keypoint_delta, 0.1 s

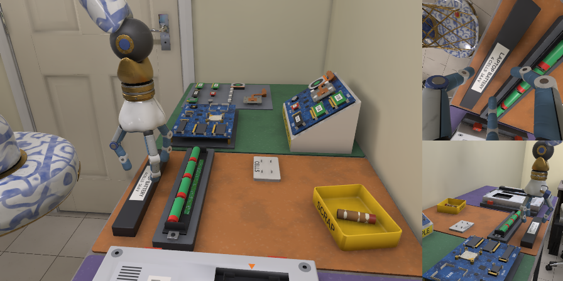R -138 347 588, 1 100 0, 100 -1 -10, 73, tips 0 -45 147, 39 22 147, -39 22 147. Camera 411, -1 45 89, 100 2 0

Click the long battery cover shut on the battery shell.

R500508500496500501504500500t500500500i501500500m499500500
